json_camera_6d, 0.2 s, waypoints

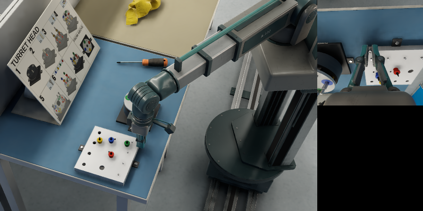R -57 120 1477, -6 63 78, -28 73 -62, 8. Camera 2065, 7 -63 -78
{"arm": {"position": [-0.057, 0.120, 1.477], "rotation": [0.957, 0.259, -0.134, -0.285, 0.735, -0.616], "gripper": 0.008}}

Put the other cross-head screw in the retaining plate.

{"arm": {"position": [-0.054, 0.119, 1.474], "rotation": [0.956, 0.265, -0.129, -0.286, 0.733, -0.617], "gripper": 0.007}}
